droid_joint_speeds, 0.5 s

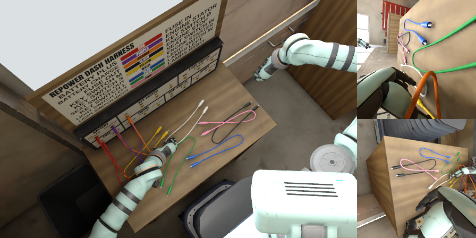R joints 81 105 -72 120 123 -65 -69, 458 -367 165, 57 -31 -76, -21 84 -50, 10, tips 14 23 90, 14 56 91, 6 36 62. L joints 56 56 -62 120 63 -46 -17, 468 63 20, 57 -7 -82, 13 99 0, 52, tips 13 5 105, 12 -83 105, 5 -37 62. Torso joints 208. Base. Camera 242 160 1075, 25 -18 -95, -60 -80 0

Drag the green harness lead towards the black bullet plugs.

[0.00, 0.00, 0.00, 0.00, 0.00, 0.00, 0.00, 0.87, 0.000, 0.000, 0.000, 0.000, 0.000, 0.000, 0.000, 0.000, 0.000, 0.06, 0.01, 0.02, 0.05, 0.04, -0.07, 0.07, 0.35, 0.000, 0.000, 0.000, 0.000, 0.000, 0.000, 0.000, 0.000, 0.000, 0.000, 0.000, 0.000, 0.000]
